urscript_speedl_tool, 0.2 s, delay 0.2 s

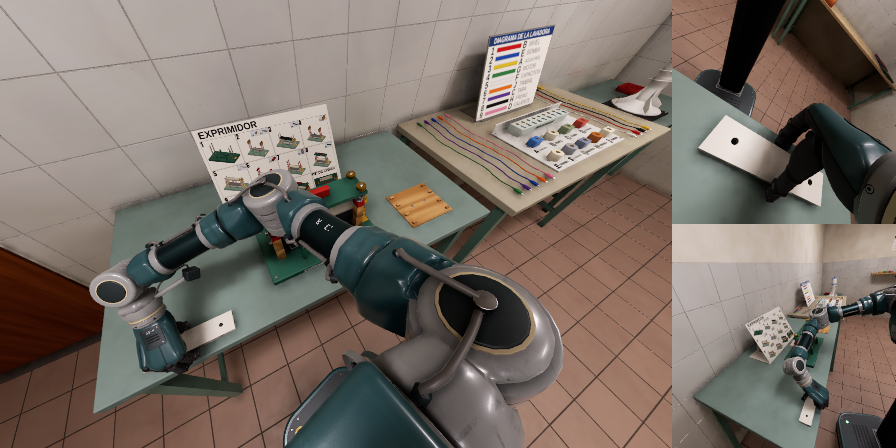R -331 591 91, -1 100 1, 46 1 -89, 56, tips 7 -19 119, 21 52 124, 4 52 124, -10 40 66, -22 39 59. Base. Head -43 52. Camera 605, 0 78 62, 100 0 0

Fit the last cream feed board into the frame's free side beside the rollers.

speedl(in_tool([0.000, 0.000, 0.000, 0.00, 0.00, 0.00]), a=5)
rq_move(130)
set_thumb([0.010, 0.041, 0.021])
set_index([0.000, 0.000, 0.000])
set_middle([0.000, 0.000, 0.000])
set_ring([0.000, 0.000, 0.000])
set_little([0.000, 0.000, 0.000])
set_base([0.000, 0.000, 0.00])
set_head([0.00, 0.00])
